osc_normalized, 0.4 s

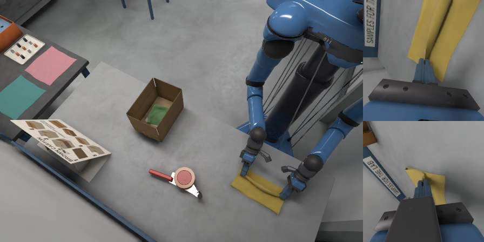R 451 -81 31, 70 13 -70, -72 12 -69, 3. L 456 133 31, 71 -12 -70, -71 -13 -69, 3. Base. Camera 820 -169 1239, -34 -26 -90, -52 85 -5

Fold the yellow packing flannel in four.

[-0.011, 0.005, -0.009, -0.001, -0.010, 0.003, 0.88, -0.012, 0.001, -0.009, 0.001, -0.009, 0.004, 0.89, 0.000, 0.000, 0.000]
